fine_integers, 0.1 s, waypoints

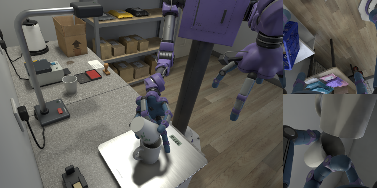R 896 -136 167, 98 19 -6, -12 80 59, 63, tips 0 -40 178, 139 0 161, 0 43 180, 26 0 113. L 760 145 311, -10 14 -99, -42 -90 -8, 195, tips 0 110 179, 110 0 179, 0 -110 179, -110 0 179. Camera 1323 -65 642, -78 -20 -60, -30 95 8
89573,-13596,16689,3624,16284,6272,6307,0,-3980,17847,13898,-1,16112,7,4287,18034,2580,-1,11320,76017,14518,31051,-29521,6499,1949,19540,0,10975,17883,10985,0,17878,0,-10985,17878,-10985,1,17878

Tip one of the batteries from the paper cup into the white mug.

89569,-13606,16704,3659,16338,6272,4914,0,-3015,17500,13945,-1,16088,9,2957,17612,2568,0,11322,76013,14490,31061,-29506,6416,1847,19540,0,10979,17881,10987,0,17877,0,-10987,17877,-10987,1,17877
